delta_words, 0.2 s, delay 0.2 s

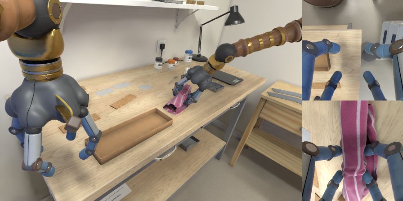R 206 431 809, -45 87 21, 25 35 -90, 66, tips 0 -44 179, 43 -2 179, -1 43 179, -44 1 179. L -168 318 286, 0 100 0, -4 0 -100, 80, tips 0 50 179, 49 0 179, 0 -50 179, -50 0 179. Base. Camera 1367, 5 51 86, 99 -10 0

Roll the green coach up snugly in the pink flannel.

R right 13 up 4 near 7 tipnear 2 tipright 5 open 9t500497500i504502500m500505500r497500500 L right 0 tipaway 0t500500500i500500500m500500500r500500500 B500500500
